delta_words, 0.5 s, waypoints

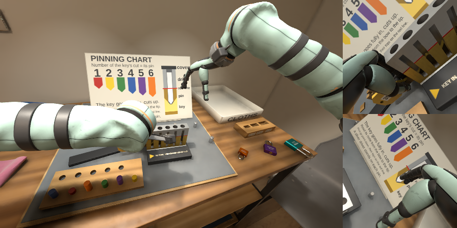R 86 172 385, -2 100 -5, -61 2 80, 81, tips 13 -10 103, 18 89 104, 3 90 105. L -72 323 291, 0 100 8, 26 8 -96, 4, tips 12 -30 105, 17 -46 106, 3 -47 105. Base. Head -16 17. Camera 374, 5 57 82, 100 -9 0

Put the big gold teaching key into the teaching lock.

R right 0t500500500i500500500m500500500 L away 1 tipaway 0 open 13t500505500i500493499m500494500 B500500500 E501501
